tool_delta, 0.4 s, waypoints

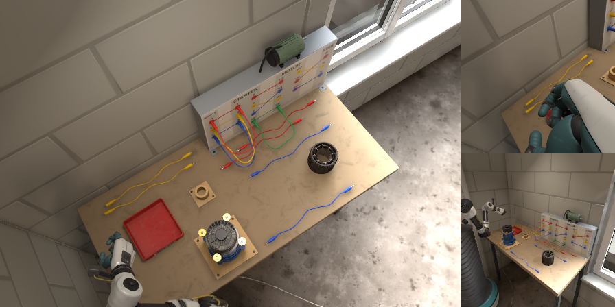R -445 1173 185, -75 63 18, 33 12 93, 11, tips 17 28 107, 17 65 108, 6 43 74, -10 40 66, -21 39 59. Base. Camera 1418, -4 92 39, 100 5 0

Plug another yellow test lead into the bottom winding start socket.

R508571640498457493501t500499500i500500500m500500500r500500499l500500500 B500500500
